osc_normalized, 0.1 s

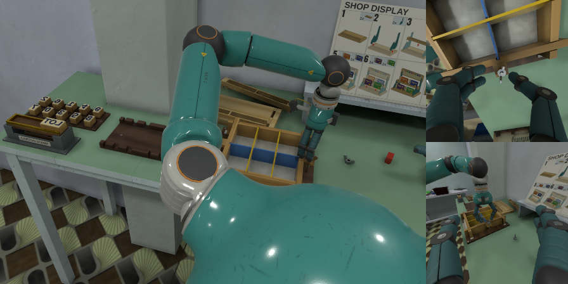R 455 -165 248, 35 93 -7, 94 -35 -1, 126, tips 0 -75 146, 12 74 147, -12 74 147. L 474 78 99, 0 0 -100, 99 -17 -1, 39, tips 0 29 146, 12 -27 146, -12 -27 146. Base. Camera -292 57 691, 72 29 -63, 40 -91 5

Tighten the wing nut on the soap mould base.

[0.000, 0.000, 0.000, 0.000, 0.000, 0.000, -1.00, 0.000, 0.000, 0.000, 0.000, 0.000, 0.000, 0.000, 0.000, 0.000, 0.023, -0.020, -0.003, 0.000, 0.000, 0.000, 0.38, 0.000, 0.000, 0.000, 0.000, 0.000, 0.000, 0.000, 0.000, 0.000, 0.000, 0.000, 0.000]
